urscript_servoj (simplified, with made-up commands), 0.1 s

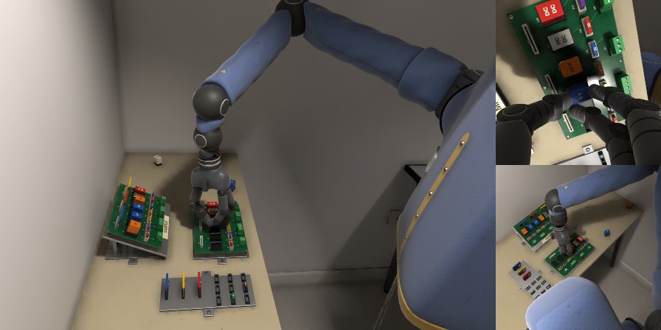R joints 106 28 -120 113 -66 8 -12, 662 -111 67, -8 -1 -100, -99 -7 8, 7, tips 0 -19 176, 15 22 178, -15 -3 173. Torso joints 705. Base. Camera 312 746 748, 25 -84 -47, -94 -32 7
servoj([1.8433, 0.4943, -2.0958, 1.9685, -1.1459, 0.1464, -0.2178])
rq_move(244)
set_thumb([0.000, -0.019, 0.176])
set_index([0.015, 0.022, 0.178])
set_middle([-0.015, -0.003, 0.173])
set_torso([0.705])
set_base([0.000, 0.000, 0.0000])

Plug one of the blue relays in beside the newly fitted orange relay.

servoj([1.8390, 0.4965, -2.0970, 1.9698, -1.1419, 0.1412, -0.2186])
rq_move(255)
set_thumb([0.000, 0.007, 0.164])
set_index([0.015, -0.009, 0.164])
set_middle([-0.015, -0.014, 0.167])
set_base([0.000, 0.000, -0.0002])
